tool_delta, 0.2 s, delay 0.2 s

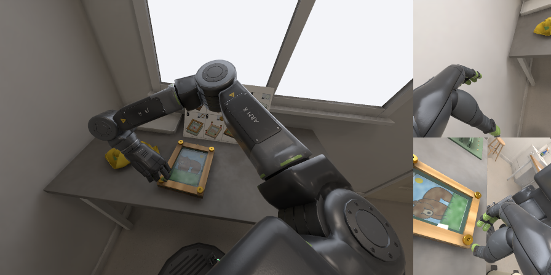R -144 447 256, 0 100 0, 91 0 -42, 35, tips 15 22 124, 24 72 126, 6 72 126, -10 41 66, -22 39 58. L -480 193 -114, 0 100 0, 59 0 -81, 96, tips 15 12 123, 21 -106 124, 4 -106 125, -13 -107 122, -28 -104 102. Base. Head -36 41. Camera 541, 4 71 71, 100 -6 0

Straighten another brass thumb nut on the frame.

R469499424500500500516t500492500i500508500m500508500r500499501l500500502 L500500500 B500500500
